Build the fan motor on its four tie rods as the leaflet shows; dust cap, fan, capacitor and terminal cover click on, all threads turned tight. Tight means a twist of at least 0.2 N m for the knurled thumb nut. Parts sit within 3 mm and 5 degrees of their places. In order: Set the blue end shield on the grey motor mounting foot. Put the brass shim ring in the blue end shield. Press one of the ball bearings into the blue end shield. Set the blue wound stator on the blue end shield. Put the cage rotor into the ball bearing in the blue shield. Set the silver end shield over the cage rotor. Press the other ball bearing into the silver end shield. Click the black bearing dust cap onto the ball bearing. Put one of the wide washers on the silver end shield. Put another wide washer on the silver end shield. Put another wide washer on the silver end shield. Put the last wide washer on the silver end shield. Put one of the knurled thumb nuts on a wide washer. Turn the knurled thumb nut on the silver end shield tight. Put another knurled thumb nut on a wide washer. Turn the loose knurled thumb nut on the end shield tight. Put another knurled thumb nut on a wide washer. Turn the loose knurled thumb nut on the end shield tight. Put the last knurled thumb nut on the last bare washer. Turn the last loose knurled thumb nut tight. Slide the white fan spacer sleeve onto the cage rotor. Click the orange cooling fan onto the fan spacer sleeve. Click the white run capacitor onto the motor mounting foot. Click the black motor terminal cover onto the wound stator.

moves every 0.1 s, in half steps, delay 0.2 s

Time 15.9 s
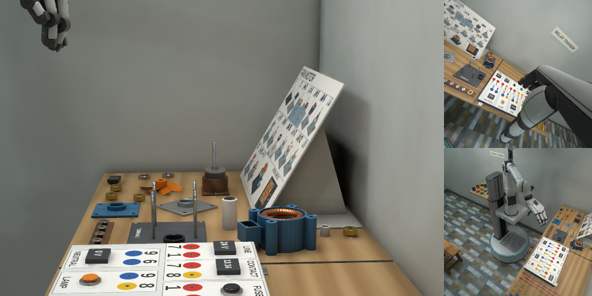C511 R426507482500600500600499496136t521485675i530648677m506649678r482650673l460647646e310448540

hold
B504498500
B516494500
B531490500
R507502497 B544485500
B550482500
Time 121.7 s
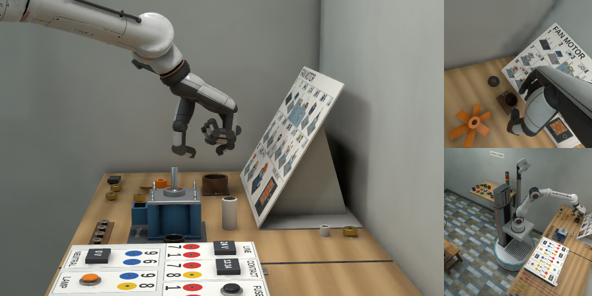C511 R491577629500600500589500546029t523531655i523602656m509562606r486557594l470555584e385495542

R514536585
R511534571
R506532543
R504524519
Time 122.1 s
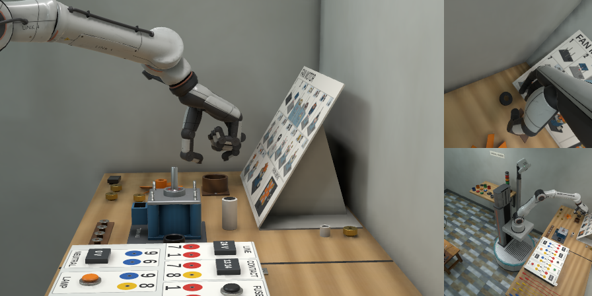C511 R494585649500600500589500546029t523531655i523602656m509562606r486557594l470555584e394505555

R502512504
hold
R499498497500500500500
hold
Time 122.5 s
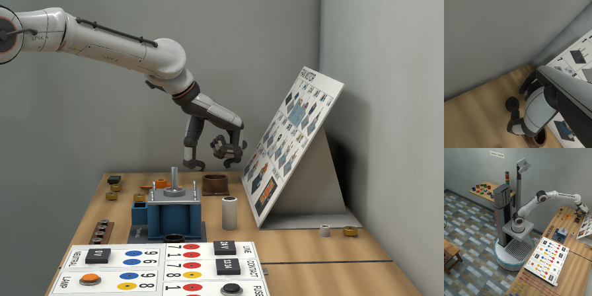C511 R495590654500600501589499546029t523531655i523602656m509562606r486557594l470555584e397509560

hold
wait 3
R497496498
hold
hold
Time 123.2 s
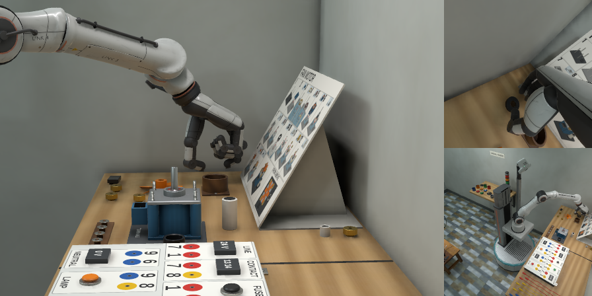C511 R495590654500600500589500546029t523531655i523602656m509562606r486557594l470555584e397509560

hold
R498508499
R497520498
R497524498501498498500
R497518498
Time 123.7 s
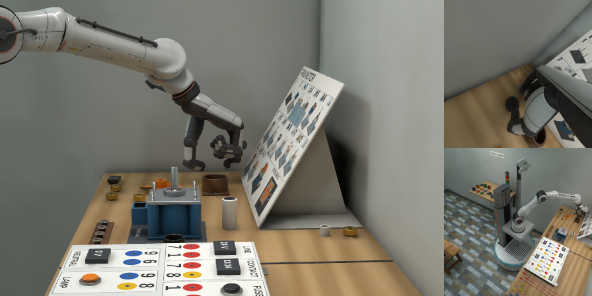C511 R495590654500600500589500546029t523531655i523602656m509562606r486557594l470555584e397509560

R498508496
hold
R498498499
Rt500506500i500497500
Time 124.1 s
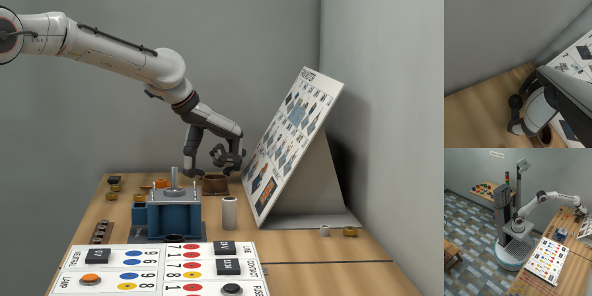C511 R495595654501600501588499547029t523531655i523602656m509562606r486557594l470555584e397509560

R498498499t501508500i501495500
Ri501495500
Ri501495500
Rt500499500i500499500
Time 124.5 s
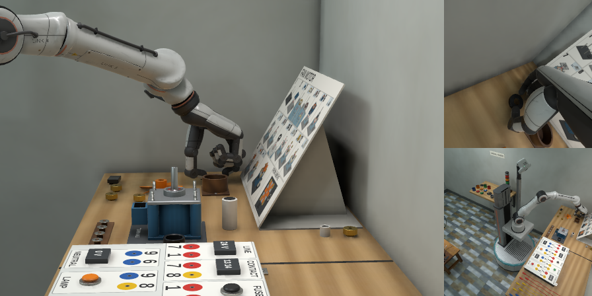C511 R495595654501600501588499547021t524537655i524598656m509562606r486557594l470555584e397509560

Rt499501498i500496498m500500498r500500499
Rt500506497i501493497m500499495r500500496l501501497
Rt501510496i502490496l501501496
Rm500500495r500500496l501501496
R498494499t501512496i502489496m501500495r500500496l501501496
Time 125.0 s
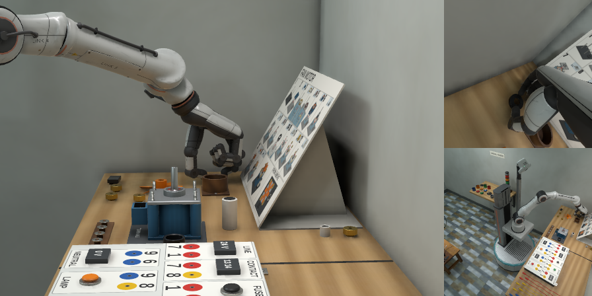C511 R495595654501600501588499547020t524537654i524596656m509561602r486557591l470556582e397509560

R498488499m501500496r500500496
R498474496m500500496r500501496l500501497
R496458488m500500496r500501496l500501497
R493446464m500500496r500501496l500501497
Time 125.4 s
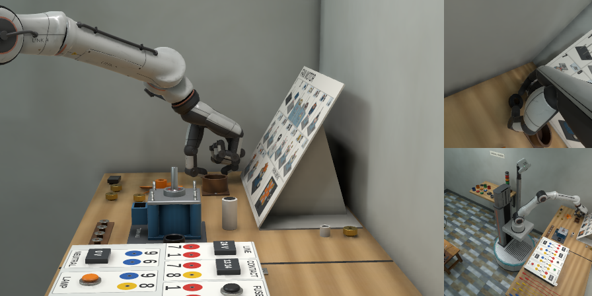C511 R495594654501600501588499547020t525537654i524596656m509561596r486557586l470557578e397509560

R488442436m500501496r499501496l500501497
R486444415
R484450404m500502498r499502498l500501498
R483458398
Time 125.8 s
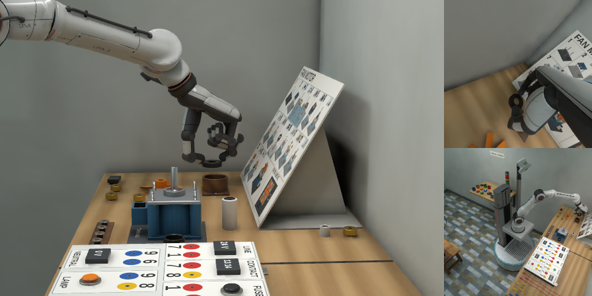C511 R494583644501600501588498547020t525538654i524596657m509562591r486558581l469559573e393504554

R483464395
R483466395t500511497m500501499r500502499
R481468394
R481470394
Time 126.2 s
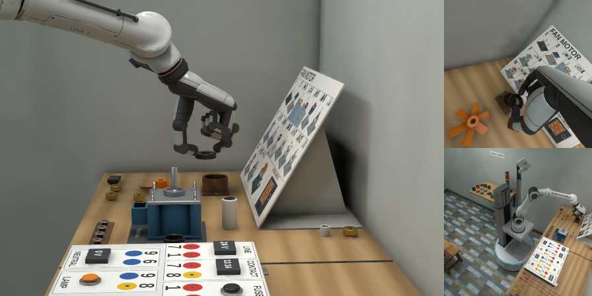C511 R491575625502600502588497547021t525538654i524596657m509563590r485560580l469560572e384494540

R482472393
R483472391
R482474393
R482474393
